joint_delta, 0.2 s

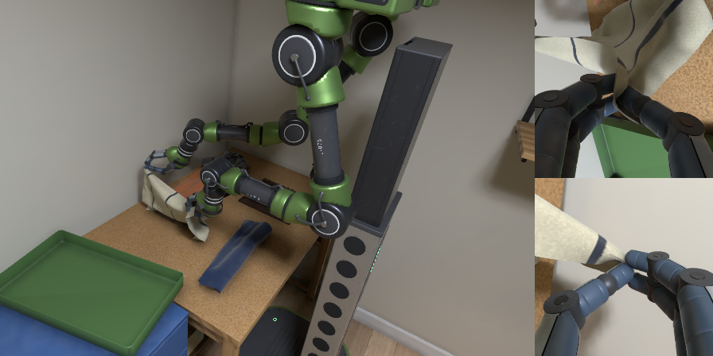R joints -30 22 65 0 -65 1, 671 115 220, 77 43 -47, 41 23 88, 0, tips 0 0 143, 12 10 146, -12 10 147. L joints 1 -27 119 2 -85 -17, 400 193 199, 70 -20 -68, -66 18 -73, 0, tips 0 2 144, 12 -7 144, -12 -7 148. Torso joints 838. Base. Camera -210 935 939, 37 -77 -52, -86 -50 13

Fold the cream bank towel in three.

R490507464503537492500t500519488i500484492m500481491 L551519462492490467500t500479487i500512495m500521489 B500500500
